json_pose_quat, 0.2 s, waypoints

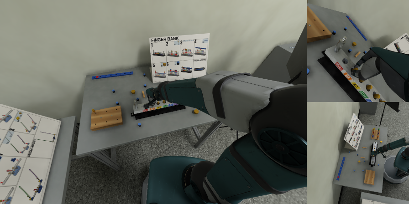R 421 222 879, 0 0 -100, 87 49 0, 0, tips 16 35 124, 17 57 125, 6 45 63. Base. Head 5 53. Camera 14 179 1424, 61 5 -79, 8 -100 0
{"arm": {"position": [0.421, 0.222, 0.879], "rotation": [0.000, 0.503, 0.864, -0.001], "gripper": 0.000, "thumb": [0.016, 0.035, 0.124], "index": [0.017, 0.057, 0.125], "middle": [0.006, 0.045, 0.063]}, "base": [0.000, 0.000, 0.000], "head": [0.079, 0.919]}

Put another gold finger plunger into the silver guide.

{"arm": {"rotation": [0.001, 0.504, 0.864, -0.002], "thumb": [0.017, 0.039, 0.123], "index": [0.017, 0.053, 0.124], "middle": [0.006, 0.045, 0.062]}}
